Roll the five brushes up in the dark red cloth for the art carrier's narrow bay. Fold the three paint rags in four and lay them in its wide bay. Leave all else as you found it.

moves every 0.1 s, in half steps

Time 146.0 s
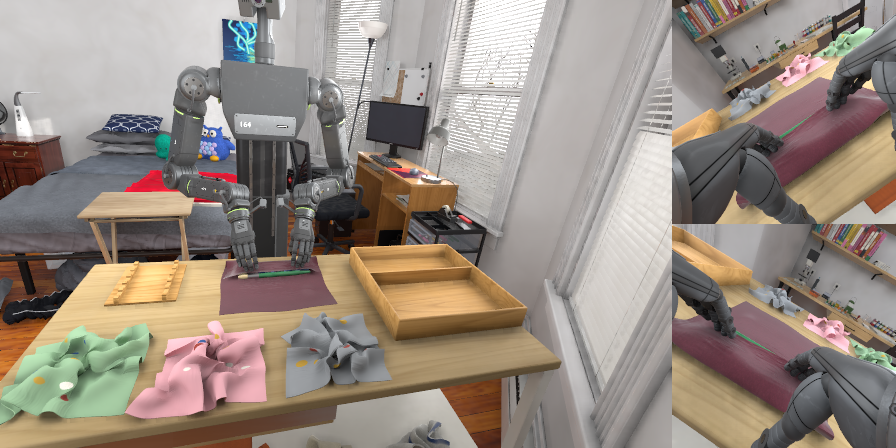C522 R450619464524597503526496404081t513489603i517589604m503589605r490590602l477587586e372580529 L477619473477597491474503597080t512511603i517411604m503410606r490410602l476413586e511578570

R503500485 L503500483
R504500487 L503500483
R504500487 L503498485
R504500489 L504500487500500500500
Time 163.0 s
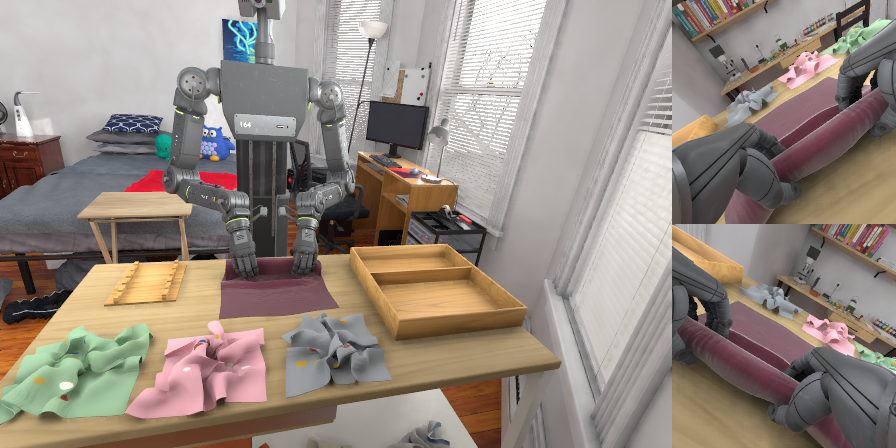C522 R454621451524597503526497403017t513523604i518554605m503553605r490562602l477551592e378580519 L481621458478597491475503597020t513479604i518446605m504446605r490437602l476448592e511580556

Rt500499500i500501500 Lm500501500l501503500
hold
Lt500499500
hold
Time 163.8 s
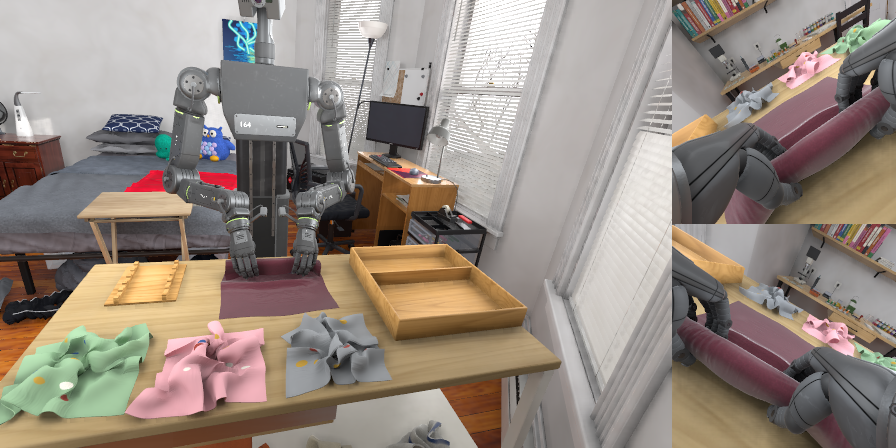C522 R454621451524597503526497403019t513522604i518554605m503553605r490561602l477551592e378580519 L481621458478597491475503597021t513480605i518447605m504447605r490437602l477449592e511580556

Lt500499500
hold
hold
hold
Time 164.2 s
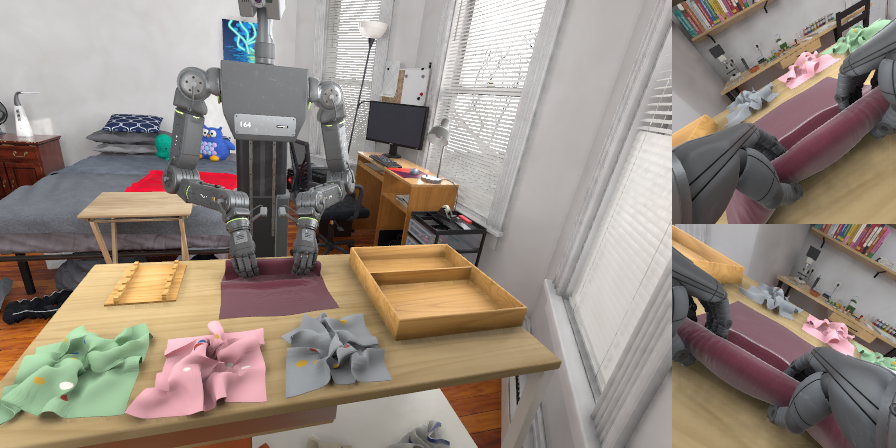C522 R454621451524597503526497403019t512522604i518554605m503553605r490561602l477551592e378580519 L481621458478597491475503597021t513481605i518447605m504447605r490437602l477449592e511580556

hold
Rt500504500i500498500r500499500 Lt500498500r500501500
Rt501508499i500496499m500498500 Lt500497500i500499501m500499501r500503500l500498500
Rr500499500 Li500498501m500498501r500506500l500496499
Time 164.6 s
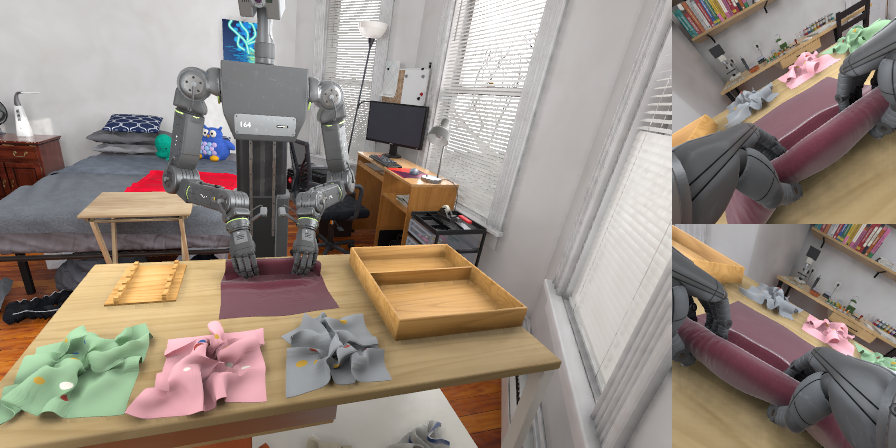C522 R454621451524597503526497403017t513523604i518553605m503553605r490560602l477551592e377580519 L481621458478597491475503597021t513480605i518446605m504447605r490438602l477449592e511580556

Rt501506499r500499500 L500498502t500497499i500498500m500498500r500506500l500493499
Rt500503500i500498500l500498499 Lt500497500
R500496500504500501500t500502500i500499500m500499500 L500496502504500501500
R500496500511500502500t500502500 L500496500511500502500
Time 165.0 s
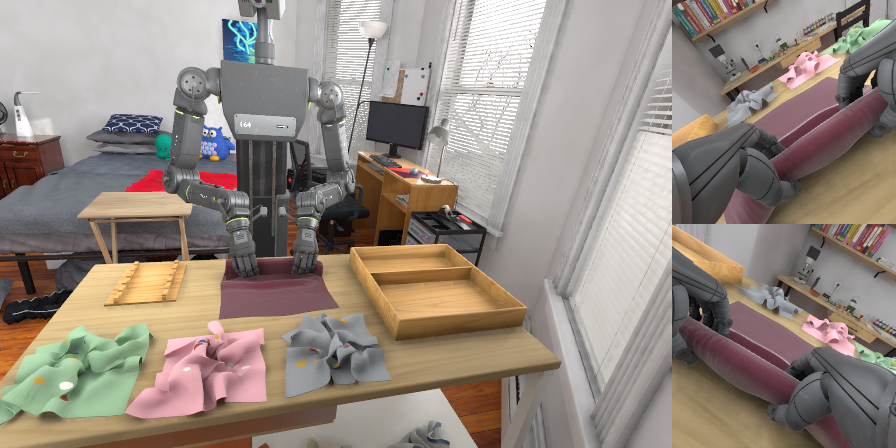C522 R454621451524597504526497403017t513523604i518553605m503552605r490559602l476550592e378580519 L481621458477597491474503597020t513478605i518444605m504444605r490443602l477442591e511580556

R500494498517500503500t500502500 L500494498517500505500
R500494498523500506500l500498500 L500494498523500506500
R500492498530500509500t500501500i500499500 L501492496530500507500
R502492498534500510500 L502492498534500508500t500500499
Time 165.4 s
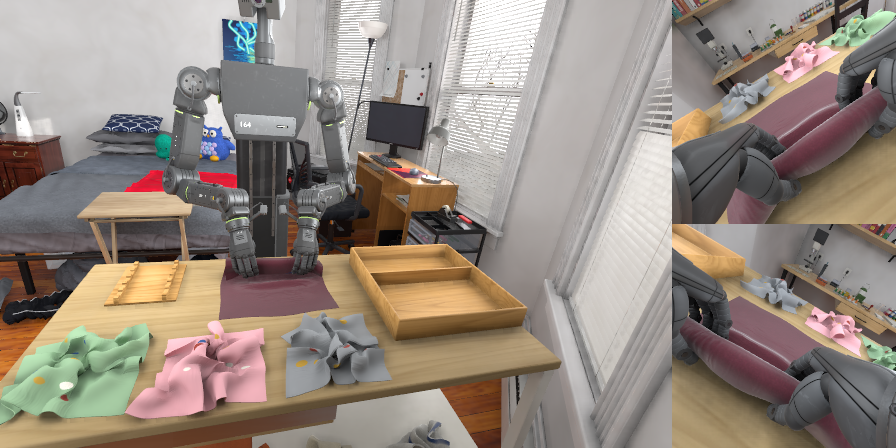C522 R454620451521597515526509404017t513523605i518553605m503552605r490559602l476549592e379580514 L481620458475597503475491596020t513477605i518444605m504444605r490443602l477442591e512579551

R502492498536500510500m500499500e524490445 L501492496536500510500
R501492496538500509500e517484436 L500490498539500511500e507490440
R502492498536500510500e504476422 L497490496536500510500e530478431
R502492498536500510500e486462403 L497492496536500510500e565462421
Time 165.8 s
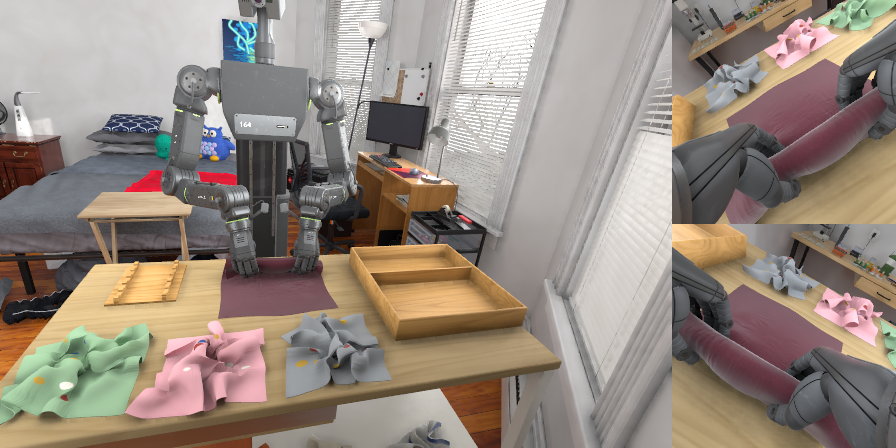C522 R454619451516592535525531408016t513523605i518552605m503551605r490559602l476549592e382578505 L481619458469592523476469592020t513477604i518444605m504444605r490444602l477442591e513578542

R500492498534500510500e475448389 L501494496534500508500t500498500i500501500r499504500l500504500e586444415
R499494496534500510500e474438385 L506496497536500510500t500493499i500503499m500501500r499506500l500506500e587434413
R497494496536500510500e484434391 L506494499536500510500t501492498i500504499m500502499r500505500e573430413
R495496497539500511500e498434403 L506494499539498511500r500503500e554432417
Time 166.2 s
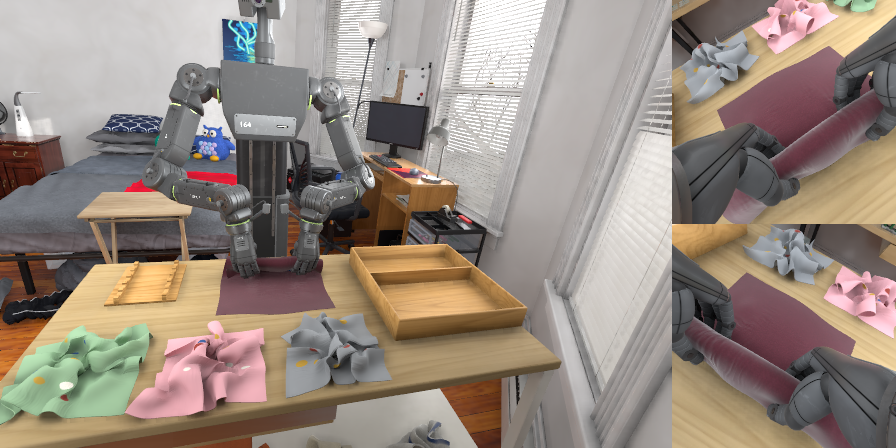C522 R454618451511584552523549416016t513523605i518552605m503551605r490559602l476549592e379569487 L480618458465584541478450584015t513474604i518447604m504445605r489448602l477446592e526569528

R495494497539500511500e509438417 L504494499538498509500t500496499m500501500l500503500e536436422
R497494496536500510500e517444430 L504494499536498510500t500498500e521444429
R497494496532502508500e522452443 L504496499532500508500t500499500i499500500e511450439
R500496498528502507500e522460455 L502496498526500507500t500499500r500501500e505460448
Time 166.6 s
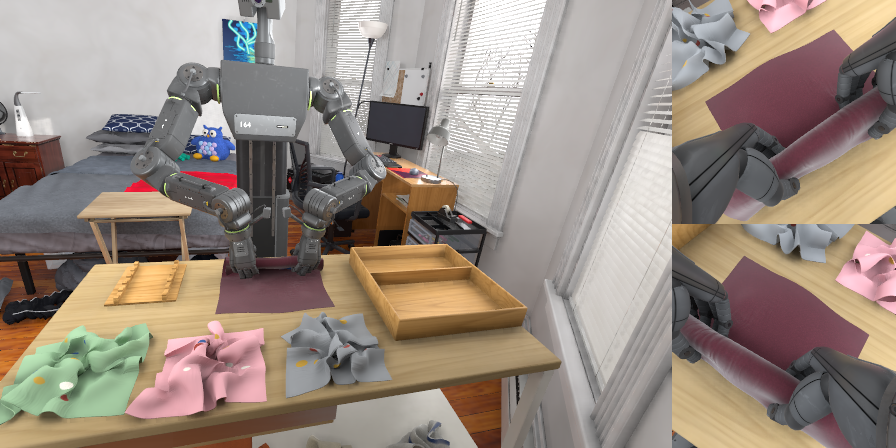C522 R454617451506572569519567428015t513523605i518552605m503551605r490559602l476549592e381560475 L481617458460572557481433572015t513475604i518448604m504446605r489449602l476447592e531559516

R500496500521500504500 L502496498519500505500t500499500i500499501
R500496500513500504500e514480479 L500496500513498504500e497480474
Lt500499500
Rl501499500 L500498502r500501500l500503500
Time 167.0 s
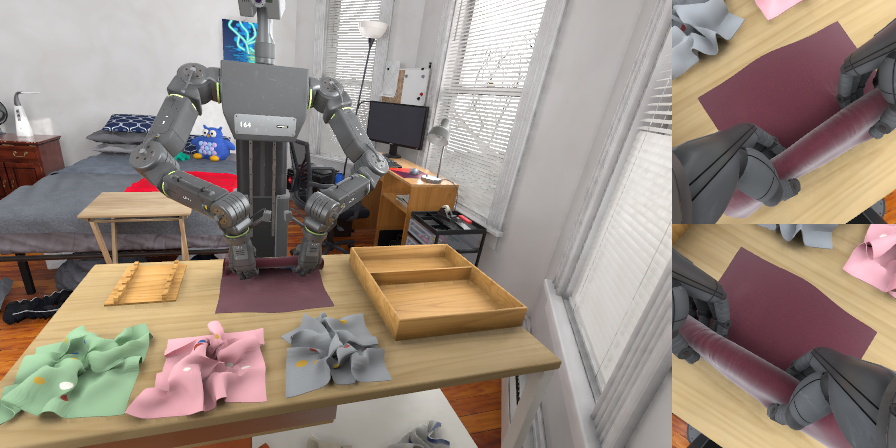C522 R454616450505565576517574435015t513524605i518552605m503551605r490559602l476549592e383556471 L481616458458565563483426565016t513476604i518447605m504446605r489450603l476447592e531555512

Lt500499500
hold
Rl500499500
hold
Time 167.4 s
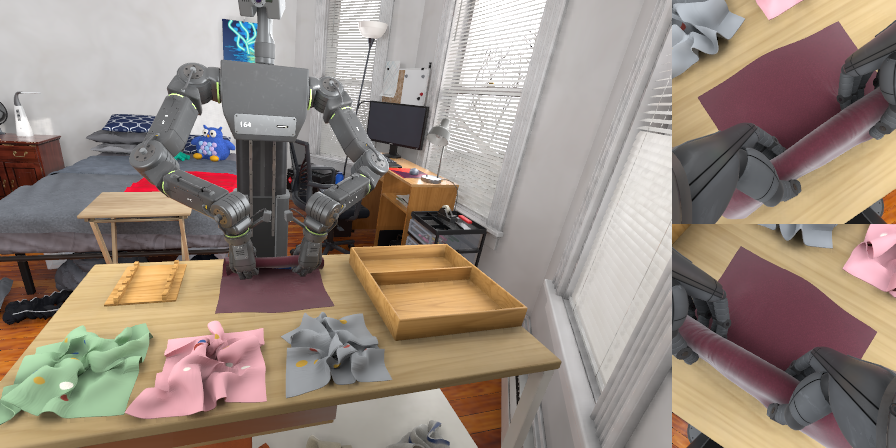C522 R454616450505565576517574435015t513524605i518552605m503551605r490559602l477548592e383556471 L481616458458565563483426565017t513477605i518447605m504446605r489451603l476448592e531555512

hold
hold
Lt500499500i500499500m500499501r500499500l501501500
Lt500507501i500491501m500491502r500490501l500491501
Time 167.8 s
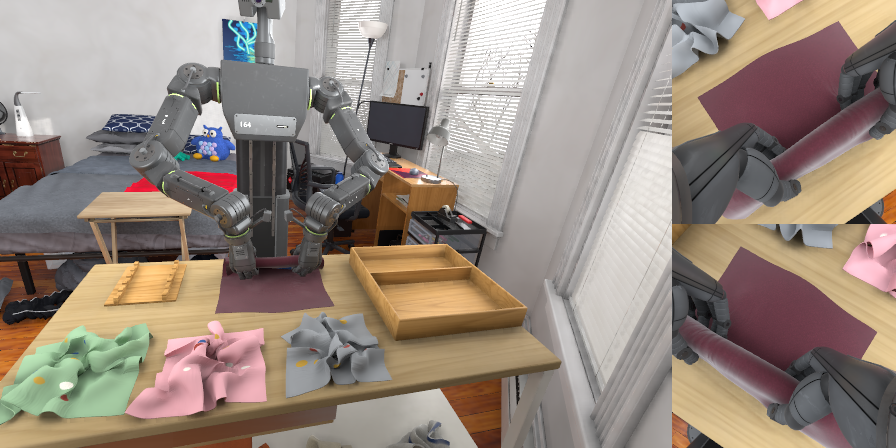C522 R454616450505565576517574435015t513524605i518552605m503551605r490559602l477548592e383556471 L481616458458565563483426565018t513477605i518447605m504446605r489451603l476448592e531555512

Lt500519501i500479501m500479501r500476501l499478500e500492490
Lt500525500i500474500m500476500r500472500l500474497
Ll500483497
Lm500486499r500486498l502491497
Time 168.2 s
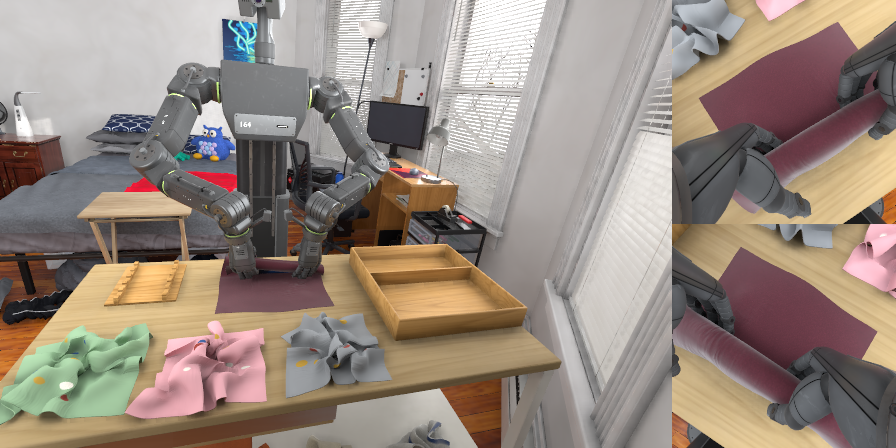C522 R454616451505565576517574435015t513524605i518552605m503551605r490559602l477548592e383556471 L481616458458565563482426565060t513499605i518425607m504428606r489427603l476423591e532554511

L500504500i500492498m500487498r500488498l501495498
Li500492498m499487498r500487498
Li500491498m499486498r500487498
R500500500 L502506500m499486499r500486498e501494492
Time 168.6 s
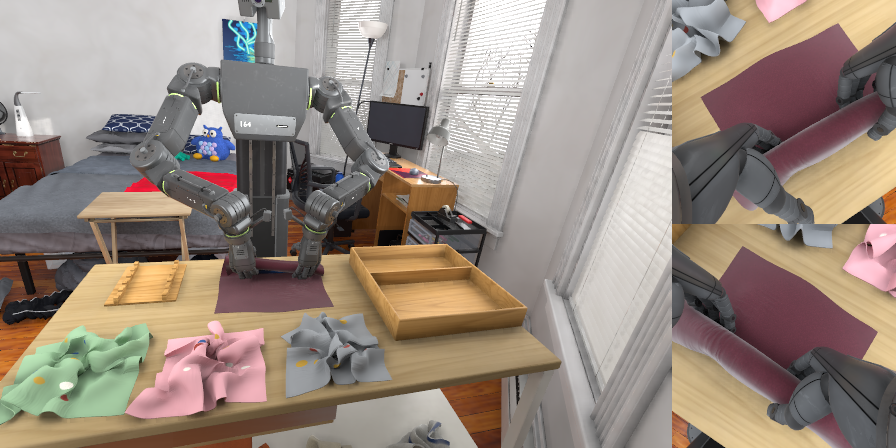C522 R454616451505565576517574435015t513524605i518552605m503551605r490559602l477548592e383556471 L481615458458566563482426565067t513503605i518422606m504424604r490424603l477418589e532554511

L502506498i500491498m499485499r500485497e502490489
L503506495498502500500m499485499r500485497e508486490
L503506495491502498500i500492498m499485499r500485497e512488498
L503504495483500497500
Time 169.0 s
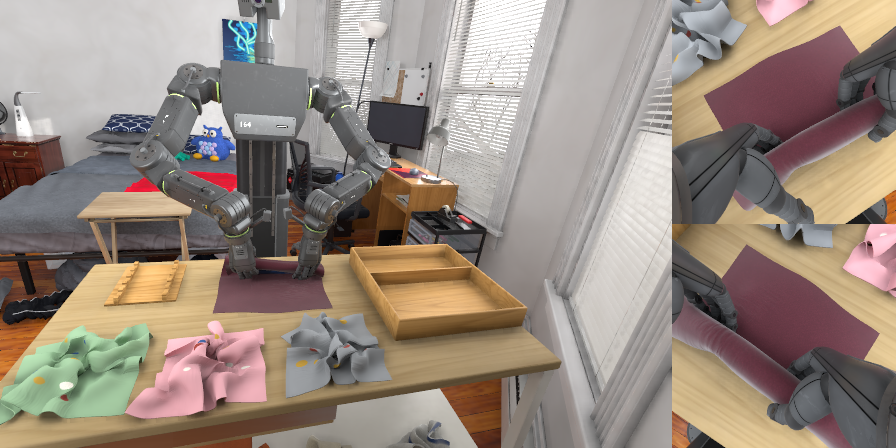C522 R454616451505565576517574435015t513524605i518552605m503551605r490559602l477548592e383556471 L481615457459567562482428567071t513503605i517418605m504420605r490420602l477418589e533552509

L503504495477500494500m499486499r499486497
L504502497472500493500m499487499r499487498
L502502500468500494500i500498500
L501502504466500492500i500503502r498490498
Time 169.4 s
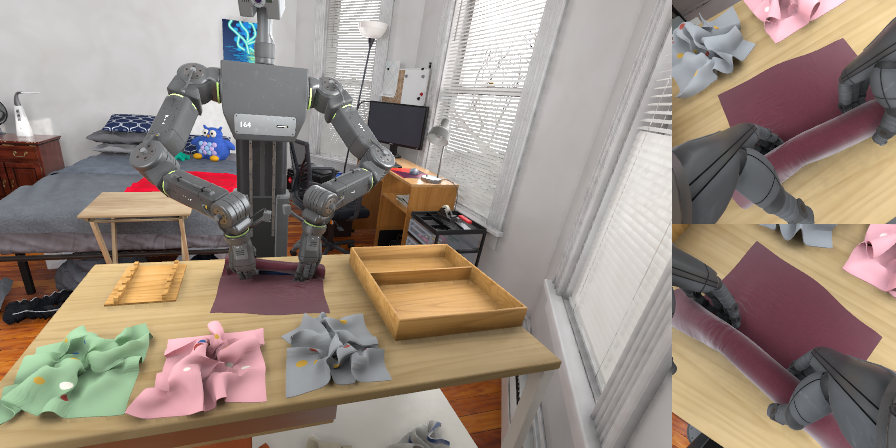C522 R454616451505565576517574435015t513524605i518553605m503550605r490559602l477548592e383556471 L482615456462578551479440577077t513503605i517412604m503414605r490414601l477418589e537552513

L499502506464500492500i500506502m499493499r498493498
L498502509462500491500r498496499
L498500509457500490500m499499500r499502501
L496498511455500490500m500502501r501508502
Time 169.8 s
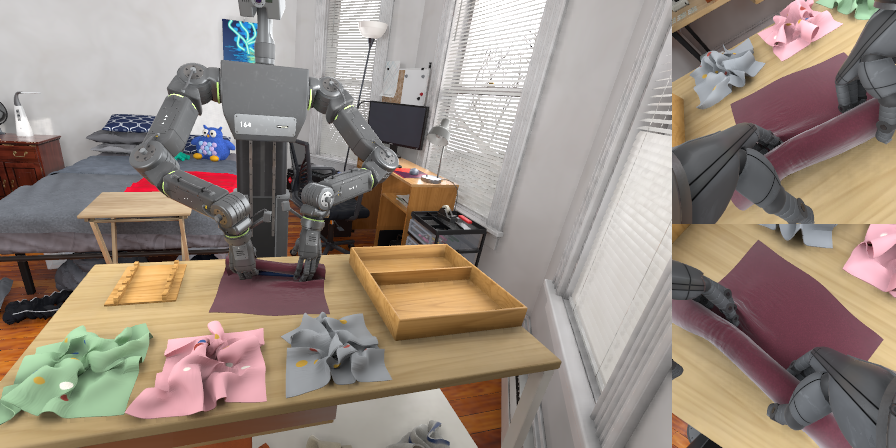C522 R454616450505565576517574435015t513524605i518553605m503550605r490559602l477548592e383556471 L482616456467588533476458588077t513503605i517418606m502408604r488408600l477418589e540553518

L496498511453500488500m501508501r501509502
L496498511455500490500m501508501r501507501
L496498509455500490500m501507500e507516539
L496498509457500490500e505516538
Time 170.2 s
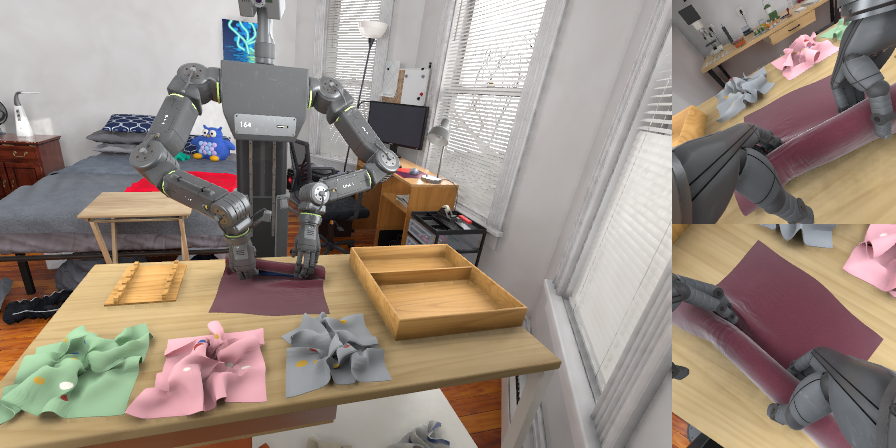C522 R454616451505565576517574435015t513524605i518553605m503550605r490559602l477548592e383556471 L481616456473596509474484595072t513503605i517418606m503417605r489417602l477418589e543556526

L496500509457500488500
L496500511455500488500
L496502511453500488500
L496502511453500488500
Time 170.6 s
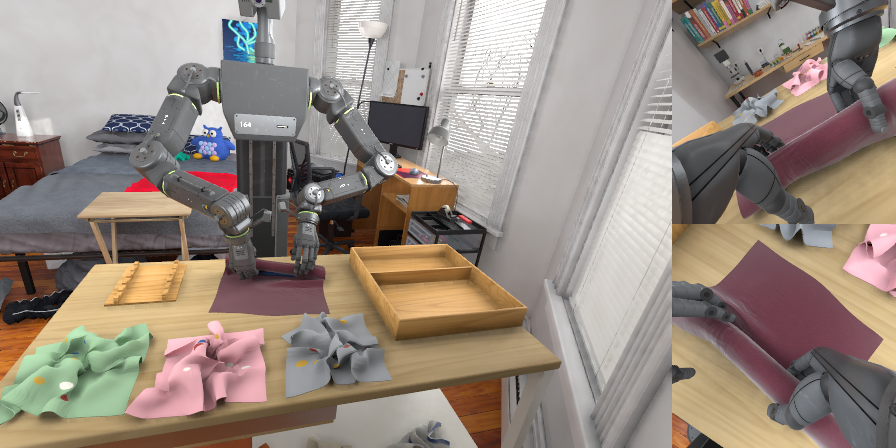C522 R454616451505565576517574435015t513524605i518553605m503550605r490559602l477548592e383556471 L481616457479597485474510596072t513503605i517418606m504418605r489417602l477418589e542559533

L498502511453500488500
L498502511455500488500
L496502509459502489500
L496502509464502490500e487518527
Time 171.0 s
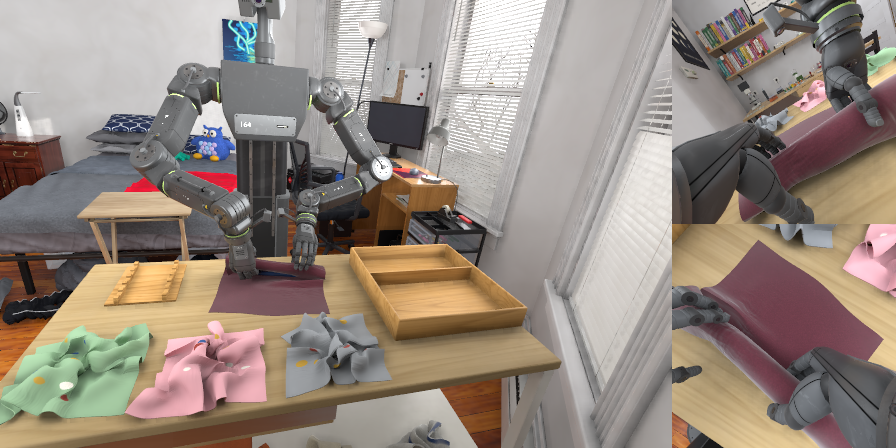C522 R454616451505565576517574435015t513524605i518553605m503550605r490559602l477548592e383556471 L481616457486591461476535590072t513503605i517418606m504418605r489417602l477418589e540564541

L495500507470502491500
L497500507477500494500
L499500504485500497500
L498500502491500498500
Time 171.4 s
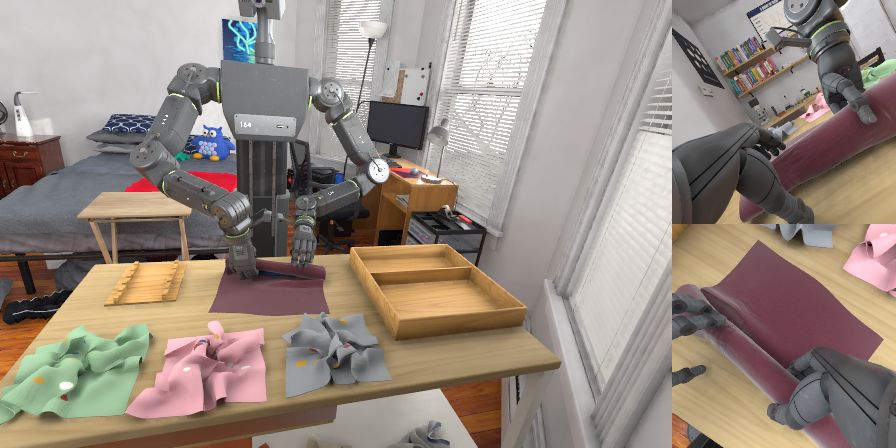C522 R454616451505565576517574435015t513524605i518553605m503550605r490559602l477548592e383556471 L481616458489585448478549585072t513503605i517418606m504418605r489417602l477418589e538566544

L500500502
hold
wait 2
L500500500m500501500r500502500l500501500
L501500496502500502500t500495500i500506500m500507500r500507500l500506502
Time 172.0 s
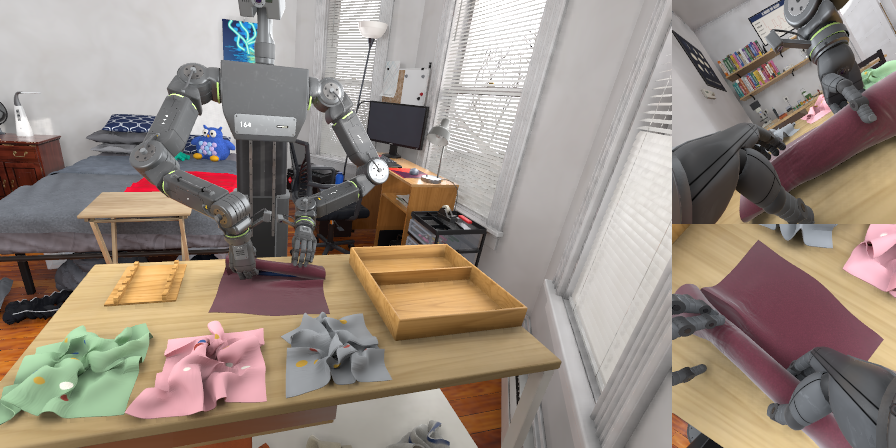C522 R454616451505565576517574435015t513524605i518553605m503550605r490559602l477548592e383556471 L481616458489584447478550584072t513503605i517418606m504419605r489418602l477418589e538566544

L502500489507500503500t500489500i500511500m500512500r500513500l500509503
L503502485511500504500i500511500m500512500r500513500l500510502
L503502483513500504500t500491499i500510499m500512500r500512500l500512501
L503504483513500504500t500490500i500511500m500512500r500512500l500512500
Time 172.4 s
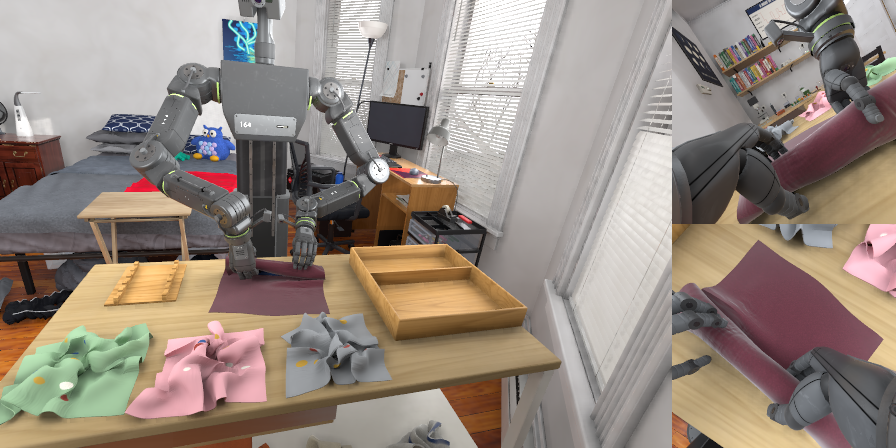C522 R454616451505565576517574435015t513523605i518553605m503550605r490559602l477548592e383556471 L482617456488586451477546586048t513492605i517431605m504432605r489432602l477431592e538566542

L503504485513500502500t500490500i500512500m500510500r500505500l500506500
L504504487511500502500t500490500i500505500m500505500r500505500l500505500
L502502491509500502500t500497500i500504500m500503500r500504500l500503500
L501504494509500502500t500496500
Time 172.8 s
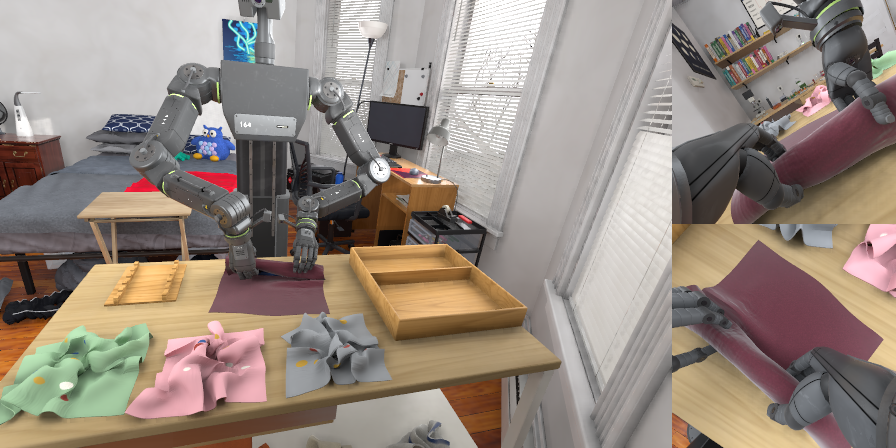C522 R454616451505565576517574435015t513524605i518553605m503550605r490559602l477548592e383556471 L482618453486589457477540589029t513482605i517440605m504441605r489440602l477439592e538565539

L501504496i500503500r500506500l500506500
L501504496506500501500t500491498i500505499m500503499r500506500l500506500
L501504496t500489498i500506499m500504499r500506500l500506500
L501504496504498501500
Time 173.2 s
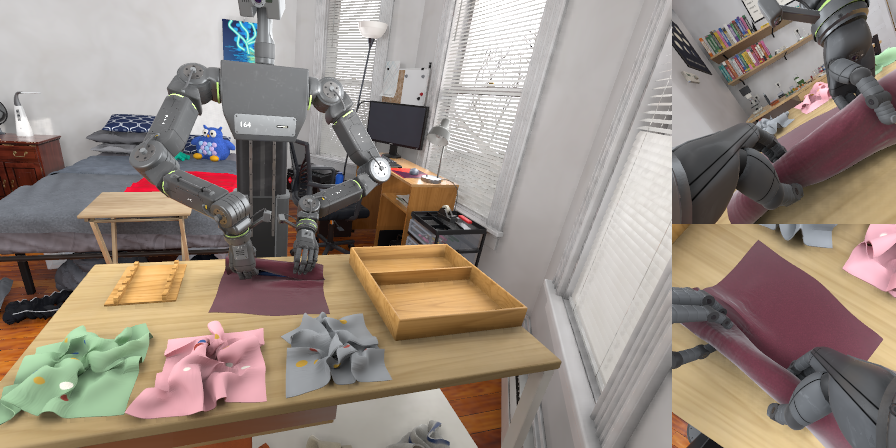C522 R454616451505565576517574435015t513524605i518553605m503550605r490559602l477548592e383556471 L482618453486591460476536590025t513481605i517444605m504443605r489444603l477444592e539564538

Rt500499500i500503500m500505500r500497500l500508500 L500504498504498501500t500491498r500502499l500503500
Ri500503500 L500502498t500493499i500502500r500503499
Rl500507500 Lt501494499m500501500r500502499
Rl500504500 L500502500t501495499r500501500l500502500
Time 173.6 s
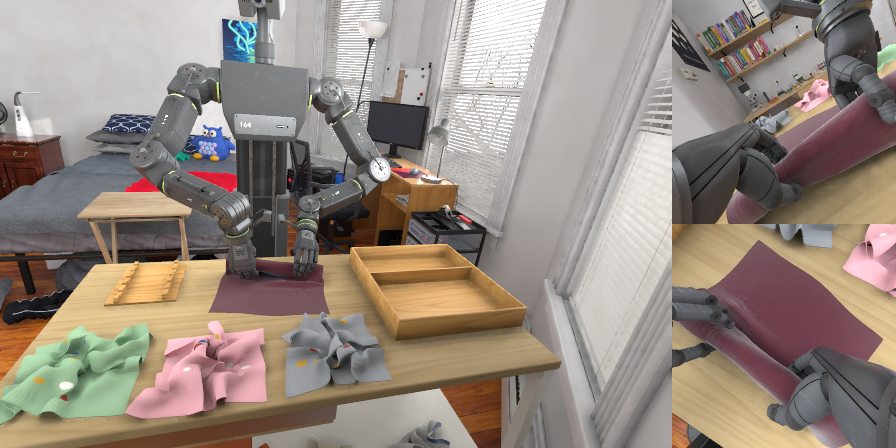C522 R454616450505565576517574435021t513523605i518557605m503555605r490557602l477555592e383556471 L483619452486591462476534591024t512481605i517445605m504444605r489445602l477446592e538564537

Lt500495499
Rl500502500 L500498502l500502500
Ri500498500
hold
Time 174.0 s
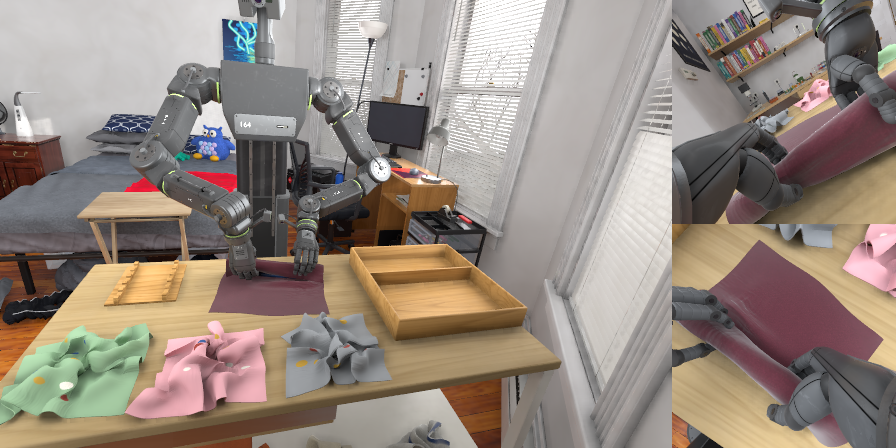C522 R454616451505565576517574435021t513523605i518557605m503555605r490556602l477558592e383556471 L483619452486591462476534591024t512482605i517445605m504444605r489445603l477446592e539564538

Ri500498500 L498500500r500501500
Ri500498500
L498500502t500496500i500501500
Ri500498499 L499500504
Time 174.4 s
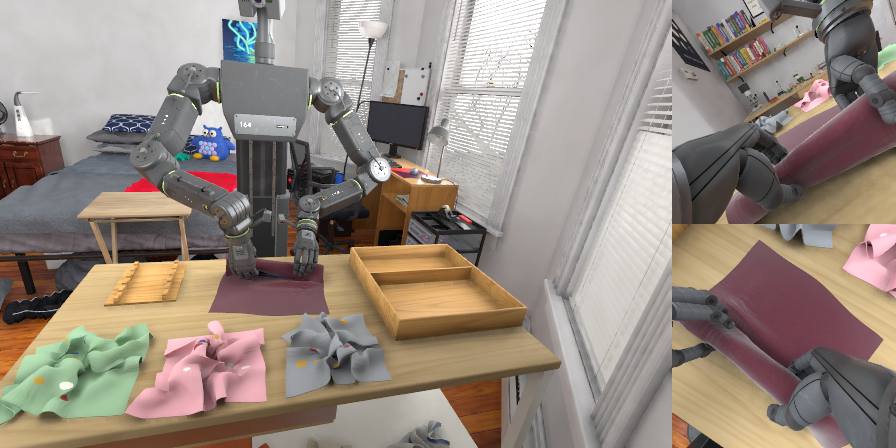C522 R454616451505565576517574435020t513523605i518557606m503555605r490556602l477558592e383556471 L483619452486591462476534591024t512482605i517445605m504444605r489445603l477446592e538564538

Ri500498499 L497500507
Ri500498499 L498500511r500502499l500502499
L496500513
Ri500498500 L495500517l500502500
